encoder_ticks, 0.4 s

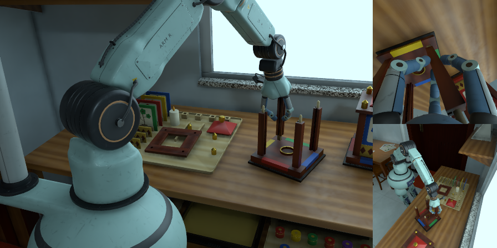R joints 24 47 83 -4 33 45, 581 -273 125, 19 -15 -97, 39 -90 21, 21, tips 0 -18 146, 17 9 146, -15 8 145. Torso joints 322. Base. Camera -539 -408 660, 82 35 -45, 36 -93 -6
2317,2580,2993,2005,2428,2563,21,0,-18,146,17,9,146,-15,8,145,322,0,0,2048

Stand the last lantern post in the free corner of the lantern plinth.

2317,2584,2994,2005,2422,2564,6,0,-13,144,10,3,142,-11,6,143,322,0,0,2048
